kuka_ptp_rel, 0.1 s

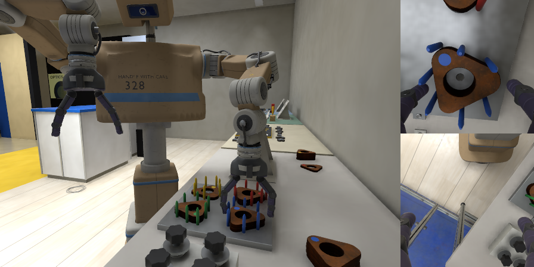R joints 115 19 -101 102 -82 22 82, 376 -164 267, 0 0 -100, 0 100 0, 126, tips 0 -74 146, 0 74 147. L joints 84 16 -111 61 -68 5 26, 466 230 52, 0 0 -100, 35 94 0, 100, tips 0 59 147, 0 -58 146. Torso joints 619. Base. Camera 984 -7 352, -96 21 -17, 21 98 0

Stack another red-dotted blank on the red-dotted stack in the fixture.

L: PTP_REL {A1 1.84, A2 2.02, A3 0.20, A4 3.35, A5 -1.00, A6 0.20, A7 1.24}
L: GRIP(99.8)
